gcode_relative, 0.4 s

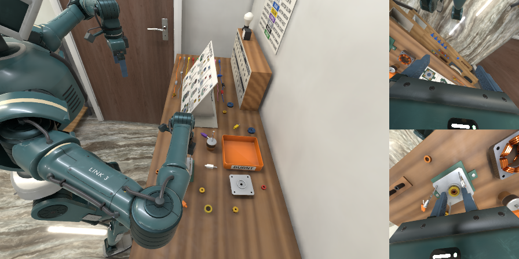R 400 -246 68, 0 1 -100, 75 66 1, 35. L 317 155 275, 0 0 -100, 0 100 0, 110. Base. Camera 200 -618 687, 38 58 -72, 87 -49 7

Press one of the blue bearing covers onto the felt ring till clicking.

T1 G91 G1 X1.2 Y-1.3 Z84.4 A-0.2 B0.0 C-0.3 S35.5
